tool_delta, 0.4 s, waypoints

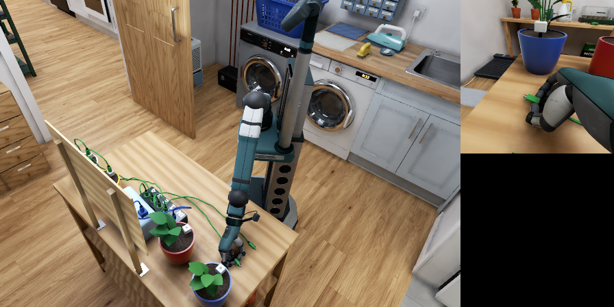R 66 1041 527, 38 80 -47, -77 0 -63, 5, tips 17 32 107, 18 60 108, 6 43 74. Base. Camera 1038, 3 69 73, 100 -4 0

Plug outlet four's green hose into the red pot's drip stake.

R513501476499496494495t501509496i502491495m501500497
